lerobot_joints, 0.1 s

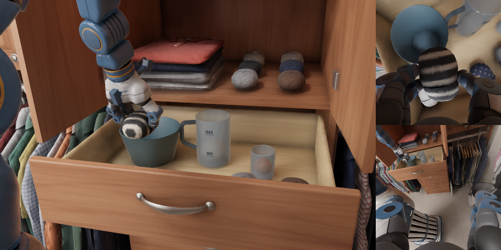R joints -2 29 -6 101 46 69 -18, 457 -43 345, -11 87 -48, 97 -1 -25, 115, tips 0 -72 116, 15 70 117, -15 70 117. L joints 58 13 -39 125 73 14 2, 27 612 168, 6 35 -93, 96 -28 -4, 56, tips 0 41 116, 16 -38 118, -16 -38 117. Torso joints 456. Camera 354 -83 457, -27 88 -38, 96 27 -4
{"right_j1.pos": -1.5, "right_j2.pos": 29.4, "right_j3.pos": -5.8, "right_j4.pos": 101.2, "right_j5.pos": 46.3, "right_j6.pos": 69.4, "right_j7.pos": -18.0, "right_grip.pos": 100, "right_thumb_x.pos": 0.0, "right_thumb_y.pos": -71.6, "right_thumb_z.pos": 115.8, "right_index_x.pos": 15.3, "right_index_y.pos": 70.4, "right_index_z.pos": 117.4, "right_middle_x.pos": -15.3, "right_middle_y.pos": 70.4, "right_middle_z.pos": 117.4, "left_j1.pos": 57.7, "left_j2.pos": 12.7, "left_j3.pos": -39.0, "left_j4.pos": 124.7, "left_j5.pos": 73.1, "left_j6.pos": 14.2, "left_j7.pos": 2.2, "left_grip.pos": 49, "left_thumb_x.pos": 0.0, "left_thumb_y.pos": 40.8, "left_thumb_z.pos": 116.2, "left_index_x.pos": 15.7, "left_index_y.pos": -38.2, "left_index_z.pos": 117.7, "left_middle_x.pos": -15.6, "left_middle_y.pos": -38.1, "left_middle_z.pos": 117.3, "t1.pos": 455.8}

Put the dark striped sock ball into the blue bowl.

{"right_j1.pos": -1.4, "right_j2.pos": 29.5, "right_j3.pos": -5.8, "right_j4.pos": 101.1, "right_j5.pos": 46.3, "right_j6.pos": 69.5, "right_j7.pos": -18.1, "right_grip.pos": 100, "right_thumb_x.pos": 0.0, "right_thumb_y.pos": -71.6, "right_thumb_z.pos": 115.8, "right_index_x.pos": 15.3, "right_index_y.pos": 70.4, "right_index_z.pos": 117.4, "right_middle_x.pos": -15.3, "right_middle_y.pos": 70.4, "right_middle_z.pos": 117.4, "left_j1.pos": 63.3, "left_j2.pos": 17.0, "left_j3.pos": -36.7, "left_j4.pos": 117.0, "left_j5.pos": 72.3, "left_j6.pos": 18.4, "left_j7.pos": -0.4, "left_grip.pos": 47, "left_thumb_x.pos": 0.0, "left_thumb_y.pos": 39.8, "left_thumb_z.pos": 116.2, "left_index_x.pos": 15.7, "left_index_y.pos": -36.5, "left_index_z.pos": 117.5, "left_middle_x.pos": -15.6, "left_middle_y.pos": -36.6, "left_middle_z.pos": 117.1, "t1.pos": 456.6}
